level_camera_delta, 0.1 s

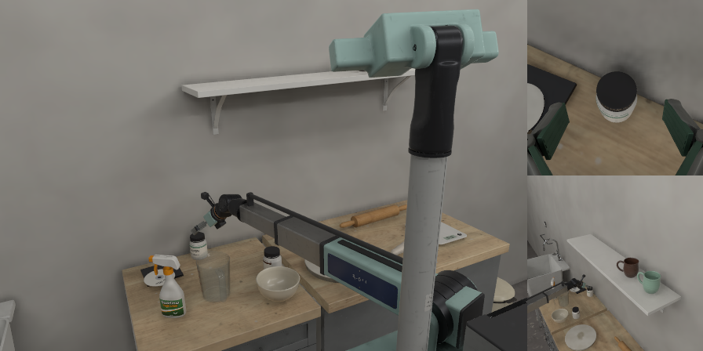R -284 737 1511, -59 65 48, 62 -2 79, 96. Camera 890, -2 33 94, 100 5 0

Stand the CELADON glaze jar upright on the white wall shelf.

R495503505498505502500
